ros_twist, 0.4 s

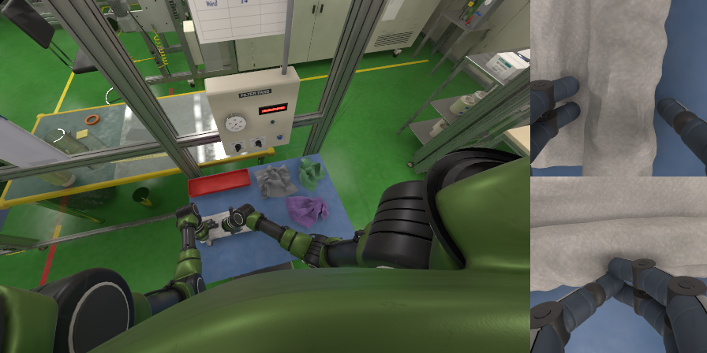R 325 92 856, 1 0 -100, -1 -100 0, 0, tips 0 -5 144, 12 1 145, -12 1 146. L 339 209 830, 7 -23 -97, -100 0 -7, 62, tips 0 40 145, 12 -39 146, -12 -39 147. Base. Camera 94 -14 1823, 45 -11 -88, -23 -97 0

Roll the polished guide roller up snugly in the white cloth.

right_twist: {linear: {x: 0.038, y: 0.001, z: -0.002}, angular: {x: 0.00, y: 0.00, z: 0.00}}
right_gripper: {position: 0.000}
right_thumb: {thumb_x: 0.000, thumb_y: 0.000, thumb_z: 0.000}
right_index: {index_x: 0.000, index_y: 0.000, index_z: 0.000}
right_middle: {middle_x: 0.000, middle_y: 0.000, middle_z: 0.000}
left_twist: {linear: {x: 0.019, y: 0.001, z: -0.001}, angular: {x: 0.00, y: 0.00, z: 0.00}}
left_gripper: {position: 0.063}
left_thumb: {thumb_x: 0.000, thumb_y: 0.000, thumb_z: 0.000}
left_index: {index_x: 0.000, index_y: 0.000, index_z: 0.000}
left_middle: {middle_x: 0.000, middle_y: 0.000, middle_z: 0.000}
cmd_vel: {linear: {x: 0.000, y: 0.000}, angular: {z: 0.000}}
